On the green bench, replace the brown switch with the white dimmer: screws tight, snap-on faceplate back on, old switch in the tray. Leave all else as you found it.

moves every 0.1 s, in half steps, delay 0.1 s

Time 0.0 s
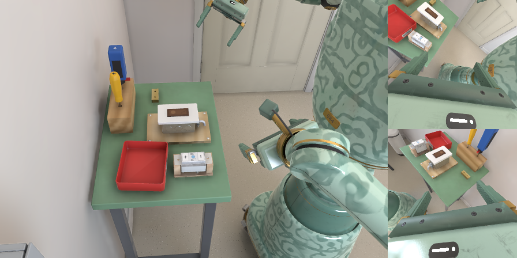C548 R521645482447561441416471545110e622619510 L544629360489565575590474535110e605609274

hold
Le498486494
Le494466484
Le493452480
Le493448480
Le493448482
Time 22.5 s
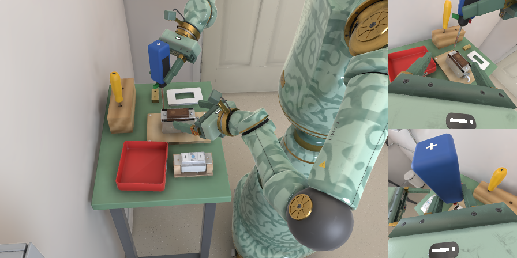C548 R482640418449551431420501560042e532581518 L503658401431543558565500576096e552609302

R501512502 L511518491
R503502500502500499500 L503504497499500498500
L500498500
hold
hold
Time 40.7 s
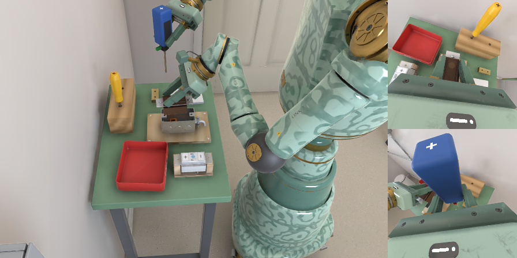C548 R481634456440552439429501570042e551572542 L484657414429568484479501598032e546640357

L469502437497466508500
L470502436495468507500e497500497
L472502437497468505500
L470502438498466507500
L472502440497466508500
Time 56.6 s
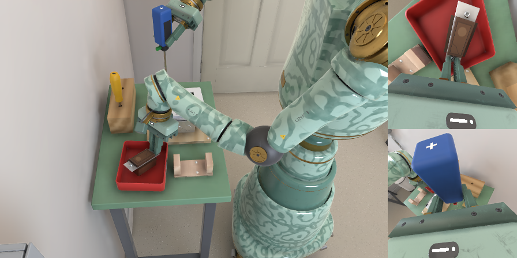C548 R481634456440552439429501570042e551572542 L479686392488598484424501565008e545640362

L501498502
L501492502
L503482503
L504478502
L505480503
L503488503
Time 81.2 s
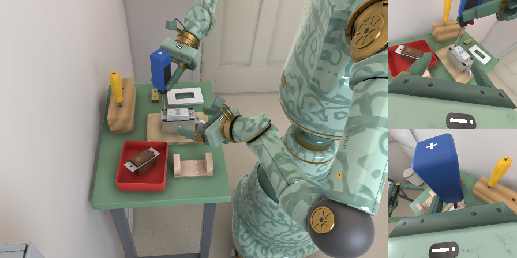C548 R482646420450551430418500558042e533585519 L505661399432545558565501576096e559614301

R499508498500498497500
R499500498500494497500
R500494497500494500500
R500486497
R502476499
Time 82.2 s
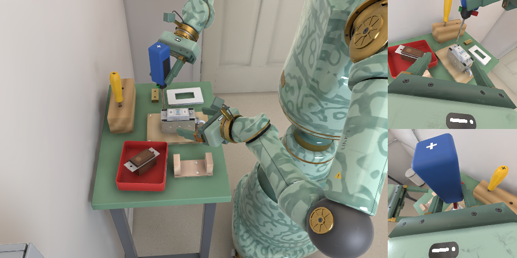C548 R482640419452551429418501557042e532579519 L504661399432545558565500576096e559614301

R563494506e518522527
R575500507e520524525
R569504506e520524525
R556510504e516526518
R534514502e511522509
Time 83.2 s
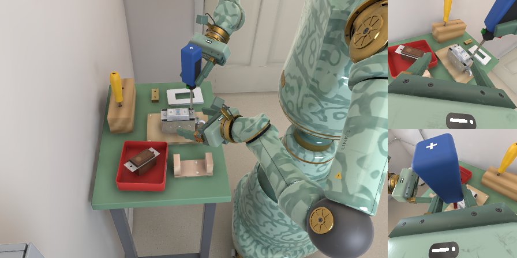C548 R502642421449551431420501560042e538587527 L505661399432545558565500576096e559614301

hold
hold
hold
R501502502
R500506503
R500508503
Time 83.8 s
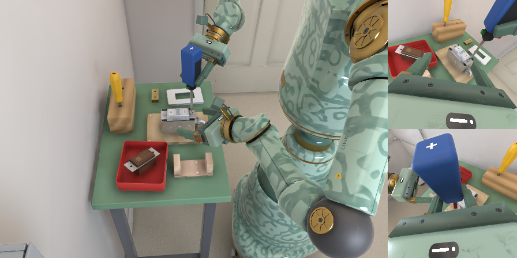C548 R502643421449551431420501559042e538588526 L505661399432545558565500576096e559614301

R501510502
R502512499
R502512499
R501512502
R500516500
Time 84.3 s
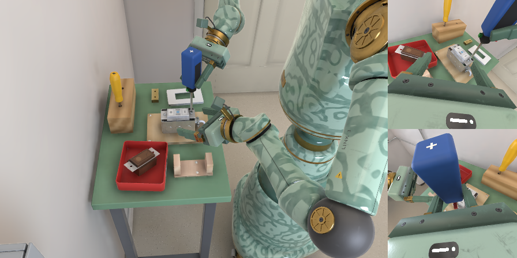C548 R502645421449550430420501559042e539590527 L505660399432545558565501576096e559614301

R500518500
hold
hold
hold
hold
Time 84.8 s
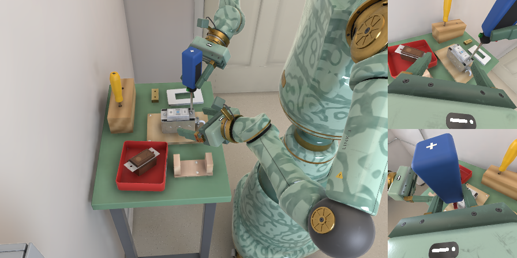C548 R503645422449550430419501559042e539591527 L505661399432545558565500576096e559614301

hold
hold
hold
R499516498
hold
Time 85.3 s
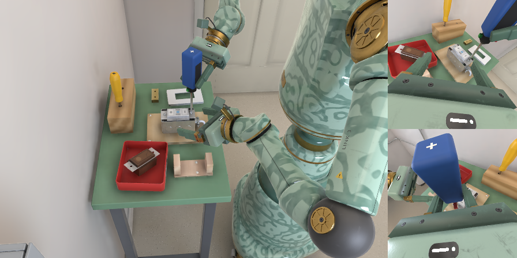C548 R502645422449550430419501559042e539591527 L505661399432545558565500576096e559614301

R499516498
hold
R499516498
hold
R500516500
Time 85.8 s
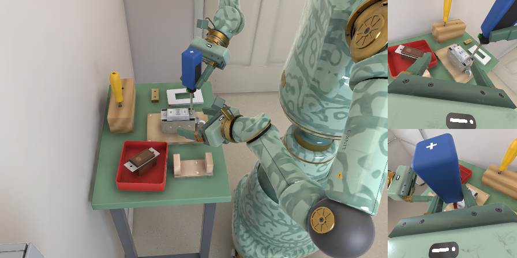C548 R502645421449550430420501559042e539591526 L505660399432545558565501576096e559614301

hold
R499516498
hold
R499516498
hold
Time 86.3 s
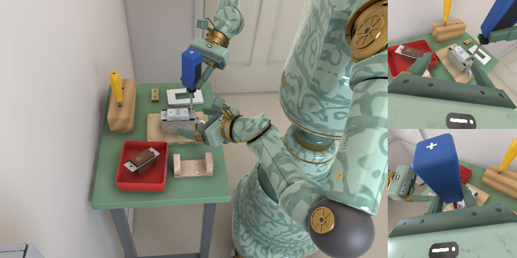C548 R502646421449550430420500559042e539591526 L505660399432545558565501576096e559614301

hold
R500516500502502499500
hold
R497516500
hold
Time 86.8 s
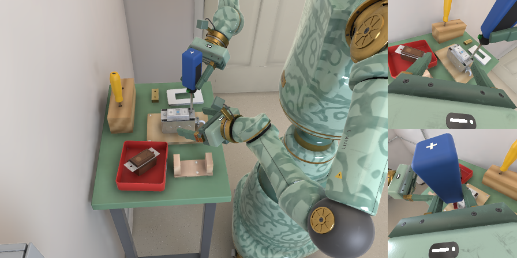C548 R503646421450550429418500558042e539591527 L505661399432545558565500576096e559614301

hold
hold
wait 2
R499508498502498499500
R499500498502492499500
R499494498
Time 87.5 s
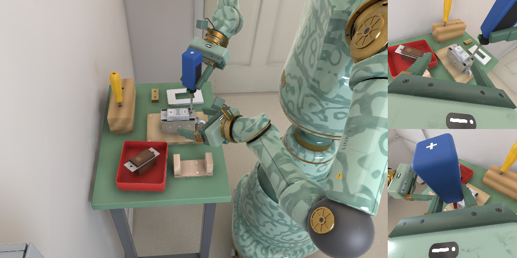C548 R502646421452551428417500555042e539589527 L505661399432545558565500576096e559614301

R502488499500498500500
R502478499
R500474500
R500474500500502500500
R500474503500506500500 L500500497499500498500
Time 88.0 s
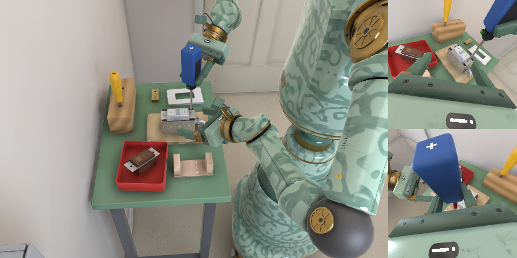C548 R502642421453551428417500555042e538585527 L505660399432545558565500576096e559614301

R492474507500510500500 L497494484498490494500
R481474511500512500500 L495488470495480491500
R459482523500520500500 L493486458492476488500
R441492533500530500500 L492484454494474487500
R432498538500534500500 L493484453494472487500
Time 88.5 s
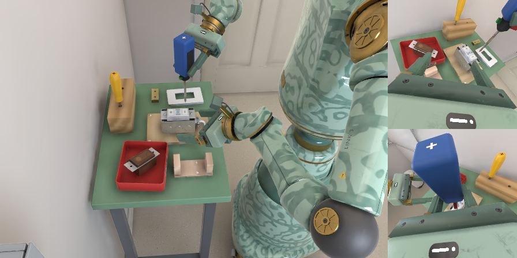C548 R495636425444551435425501566042e538581527 L503658392428552546553499585096e559611300

R431500539500534500500 L496484456492472488500
R433498539500534500500 L496486461494476490500
R435498541501536502500 L495488470495482491500
R435498541501536502500 L498494483496490495500
R436500540500534500500
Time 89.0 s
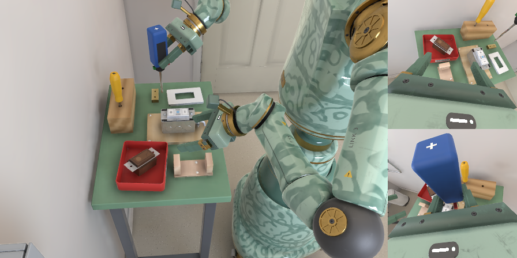C548 R475636437424552460453501588042e536584524 L502654382426562527534500594096e559608298

R436498540500534500500
R436498540500534500500
R436498540501534502500
R438502538501534502500
R446508526500526500500
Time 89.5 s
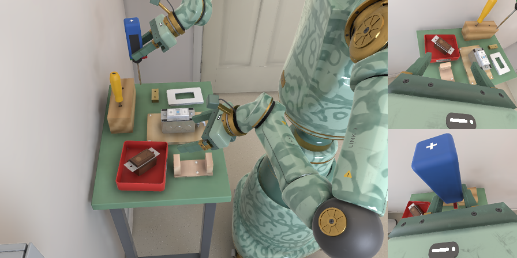C548 R459636446416551483480501598042e534585520 L502654382426562526534500594096e559609298

R453514517500516500500
R461520507
R469520501
R485512498
hold
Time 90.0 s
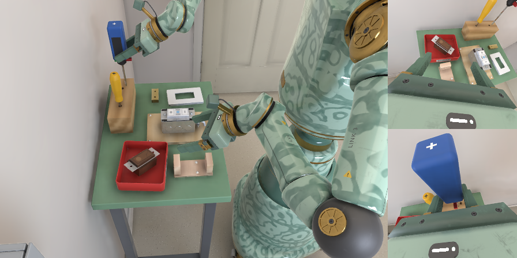C548 R447641449415552492491501600042e531588512 L502654382426562526534500594096e559609298

hold
hold
hold
R487500509
R473502515
R481506511
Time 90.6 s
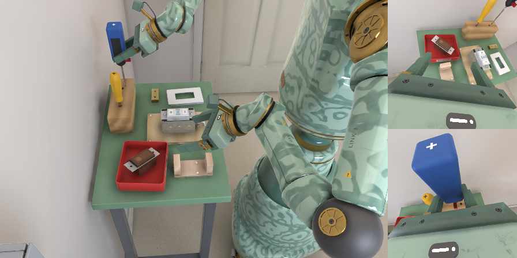C548 R446641450415552491490501600042e531589512 L502654382426562526534500594096e559609298

R495510504
R503512500
R503514500
R502522499
R500530500
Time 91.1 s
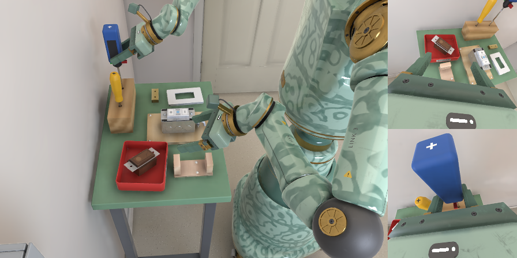C548 R443645451415552491490501600042e531590511 L502654382426562526534500594096e559609298

R501538502
R504550502
R501568502500502497500
R497584503
R492544499
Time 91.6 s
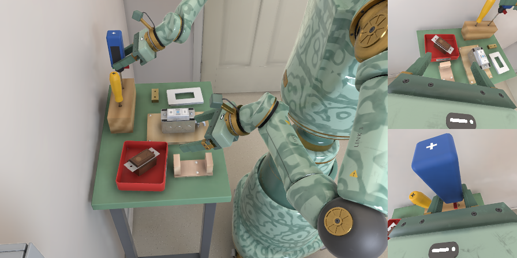C548 R444653451414550492490500600042e532597508 L503654382425561526534500594096e560609298

R503514500
R506506500
hold
hold
hold
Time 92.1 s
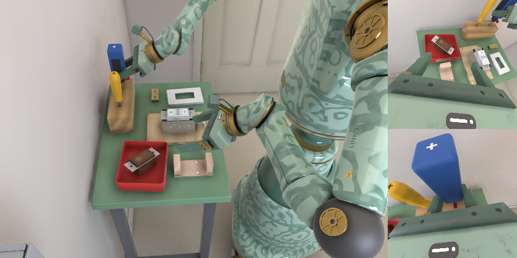C548 R443660451415551492491500600042e532600506 L501654382426562526534500594096e559609298

R503498500500500500538
hold
hold
R500500500
R504500499
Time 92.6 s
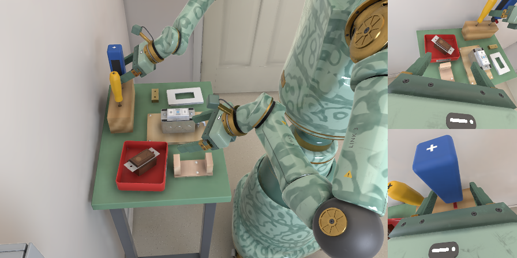C548 R443660451415551492491500600080e532600506 L502654382426562526534500594096e559609298

R523496502
R545492506
R562492507e514496541
R569494506500500500520e517498541
R570498508e521506540
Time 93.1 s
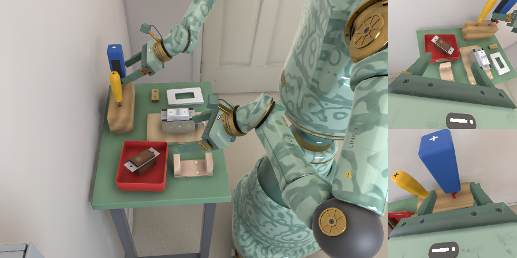C548 R454659452415551492491501600080e535600514 L502654382426562526534500594096e559609298

R573506511500498497500e526510539
R580518513502496493500
R584528514503496492500
R584534514502496490500
R584536514501496492500
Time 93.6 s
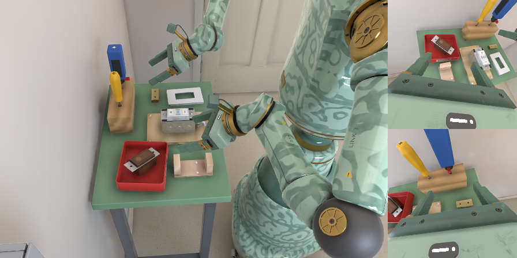C548 R472662455417555490489500599100e541603523 L502654382426562526534500594096e559609298

R583536516501496492500
R583536516502496490500
R578534514503496492500
R573532514502498493500e527514519
R557524511500498494500
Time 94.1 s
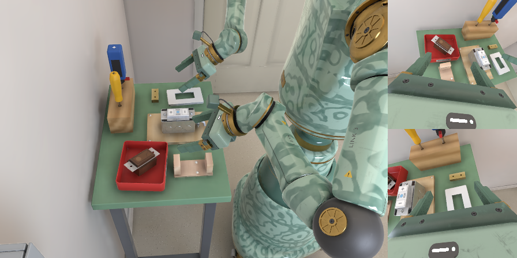C548 R495672459422562488485500599100e551608530 L502654382426562526534500594096e559609298

R539516508502498496500
R521510503
hold
hold
R500498500
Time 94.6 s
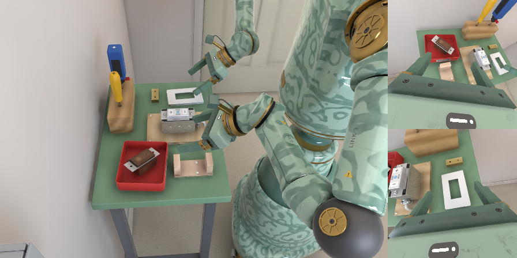C548 R504676461424564488484500599100e554610533 L502654382426562526534500594096e559609298

hold
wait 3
R489516499
R477532498
R473540497
R475538495499500498500
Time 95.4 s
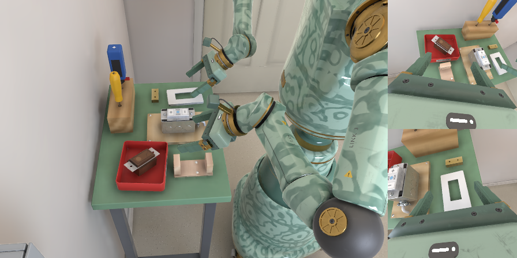C548 R501680461424564488484500599100e553611531 L502654382426562526534500594096e559609298

R480534499
R489528499
R492526499
R493522498
R497512500
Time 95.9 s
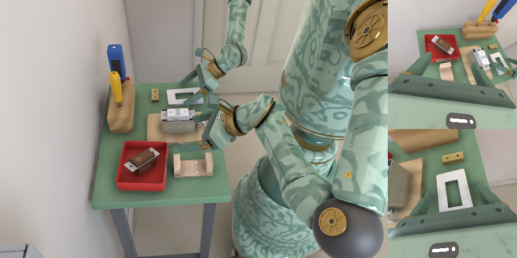C548 R496689460425564488484500599100e552614526 L502654382426562526534500594096e559609298

R500504500
hold
R502500499500500500471
hold
R502500499
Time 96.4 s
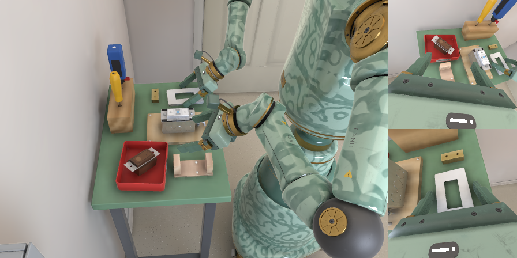C548 R496690460424564488484499599079e551615526 L502654382426562526534500594096e559609298

hold
hold
hold
R500474500e494484508
R500446500e490472516
R499424498e493462522
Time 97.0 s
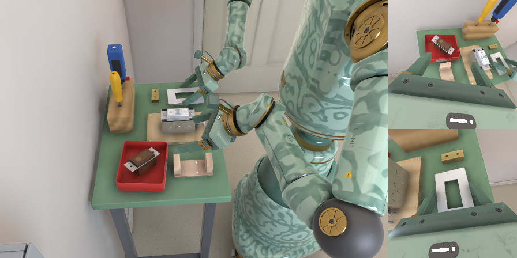C548 R496688460424564487484500599078e551614526 L502654382426562526534500594096e559609298

R498414494e493462522
R497418484e488468511
R496432471e482480494
R493448453500502500500e474494473
R493464437500504500500e468510454
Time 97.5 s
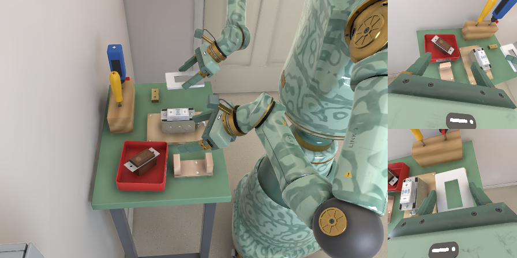C548 R496668457425564488484500599078e548605530 L502654382426562526534500594096e559609298

R493478422500504500500e465522432
R490490413500504500500e467528420
R491496407500506500500e469530410
R491500407
R493506419498504501500
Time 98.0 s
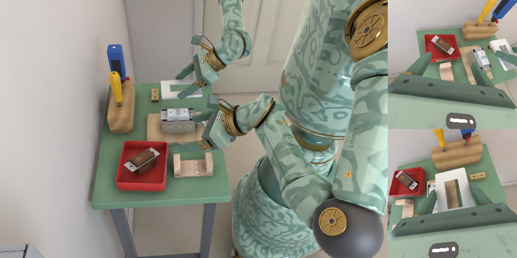C548 R493662435424565491488500599078e539610511 L502654382426562526534500594096e559609298

R496514437
R497522463500502500500
R500528484
R502518496
R502506499
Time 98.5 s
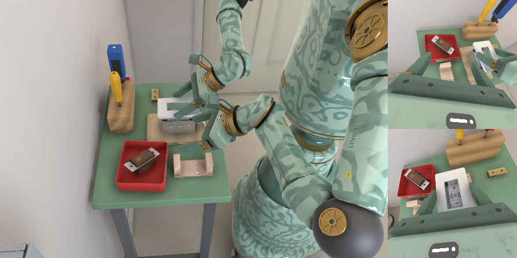C548 R491668421424564493491500600078e538616495 L502654382426562526534500594096e559609298

hold
hold
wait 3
R500498503
hold
hold
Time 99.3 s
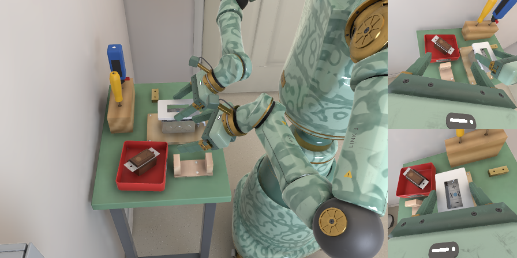C548 R491668421424564493491500600078e538616496 L502654382426562526534500594096e559609298

hold
R500508503
R497516505
R497518505
R500516503
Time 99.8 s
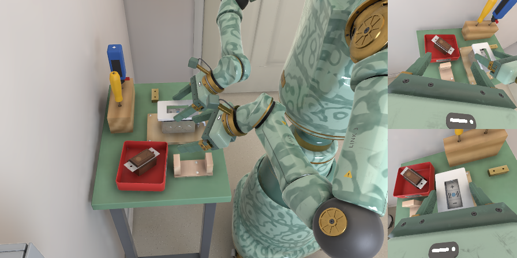C548 R491670422424564493491500600078e538616496 L502654382426562526534500594096e559609298

R501516502
R502514499
R502508499
R502508499499500498500
hold
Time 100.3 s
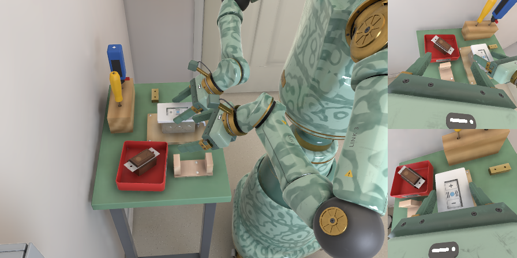C548 R491672422423564492491501600078e538617496 L502654382426561526534500594096e559609298

hold
R502498499
R500488500
hold
R498500501
R500512500
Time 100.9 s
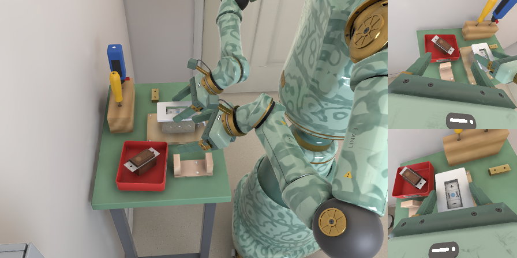C548 R491671422424564492491501600078e538617496 L502654382426562526534500594096e559609298

R500514500
R500508500
R500508500
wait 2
R500496500
R500488500
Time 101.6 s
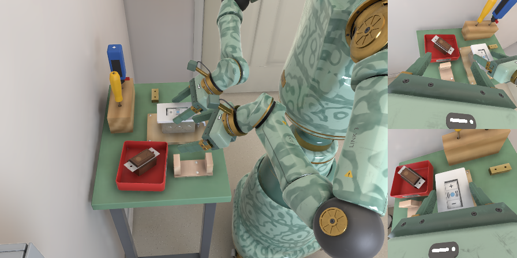C548 R490672422424564493491500600078e538617496 L502654382426561526534500594096e559609298

R503490500
R507500502
R506510500
R503514500
R500510500
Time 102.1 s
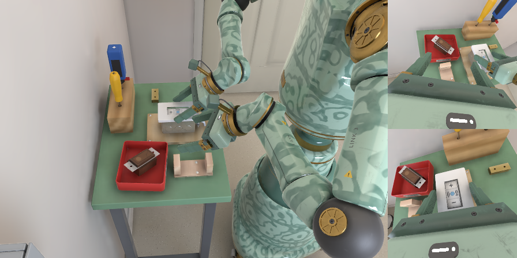C548 R491672422424564492491501600078e539618496 L502654382426562526534500594096e559609298

hold
hold
hold
R504510502
R505518503e499502496
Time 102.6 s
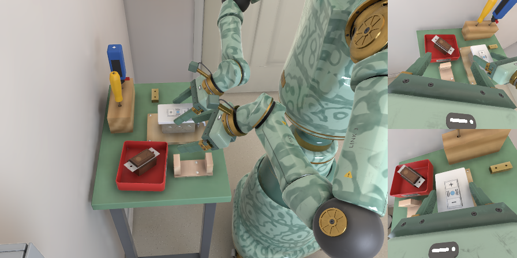C548 R491673422424564492491501600078e539618496 L502654382426562526534500594096e559609298

R508524503
R508530503
R508532503
hold
hold
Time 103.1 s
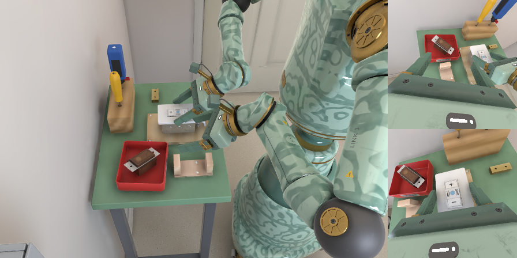C548 R491673421422562493491499600078e539618495 L502654382426561526534500594096e559609298

R507522505
R505512503
R504504505
R503496503
hold
R503494503
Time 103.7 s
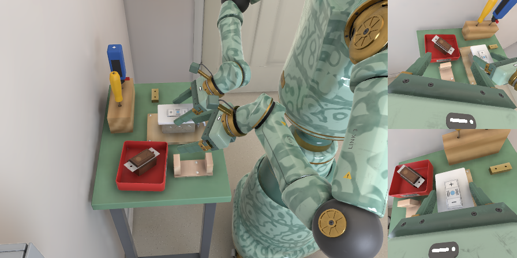C548 R491673421422563493491499600078e539618495 L502654381426562526534500594096e559609298

hold
hold
R503502503
R503506503499500496522
R503508503
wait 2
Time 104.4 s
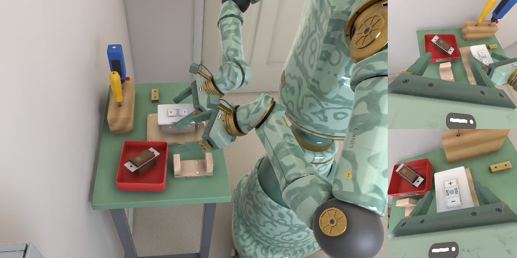C548 R491675422423564493491500600100e539618495 L502654382426562526534500594096e559609298

R503496500
R506478500
R510458502
R512448508
R517448517498496501500
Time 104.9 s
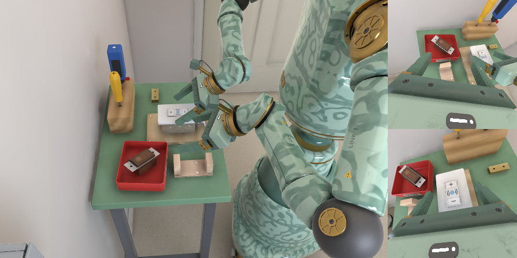C548 R493668422424564493491500600100e538616498 L502654382426562526534500594096e559609298

R525450531500488503500
R529452546500482503500
R532456552500480503500e506454580
R532460552500480506500
R524470543500484503500
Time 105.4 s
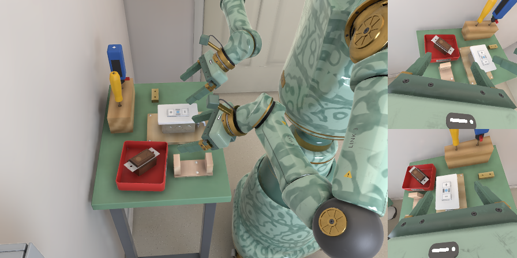C548 R500655433424562482477500597100e540607516 L502654382426561526534500594096e559609298

R518480530500488503500
R509490516
hold
hold
hold
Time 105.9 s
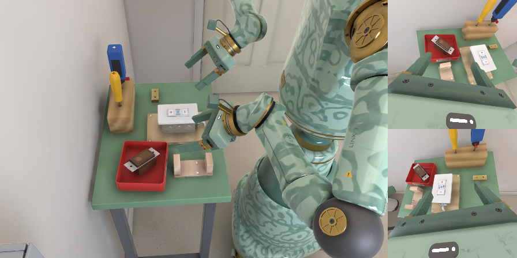C548 R504652439424561476470500595100e542604523 L502654382426562526534500594096e559609298

hold
hold
hold
hold
hold
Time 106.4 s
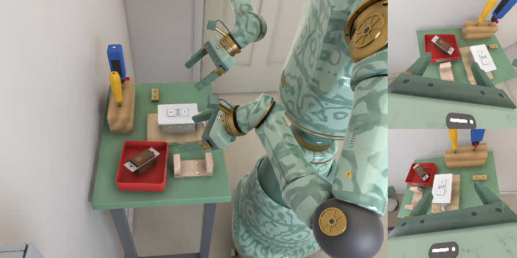C548 R503652438424561477470500595100e542604523 L502654382426562526534500594096e559609298

hold
hold
hold
hold
hold
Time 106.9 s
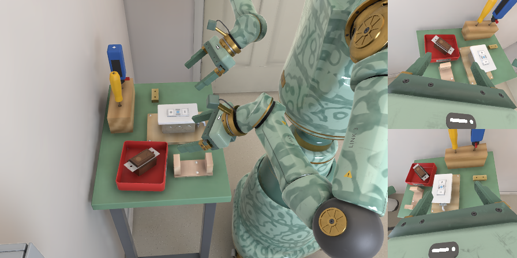C548 R503652438424561477470500595100e542604523 L502654382426562526534500594096e559609298

done
